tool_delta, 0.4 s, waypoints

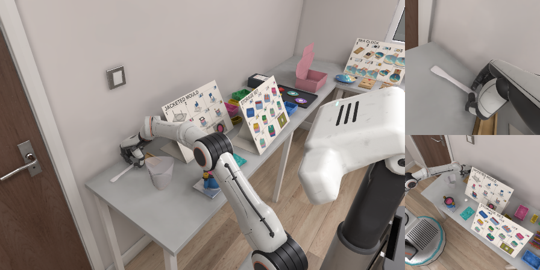R -327 879 1040, 0 100 -1, -84 0 54, 1, tips 25 50 155, 26 80 157, 9 64 89, -14 61 80, -32 60 72. Base. Camera 879, 0 56 83, 100 -1 0

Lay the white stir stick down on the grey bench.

R500500498500499500503t500497500i500502500m500500500r500500500l500500500 B500500500
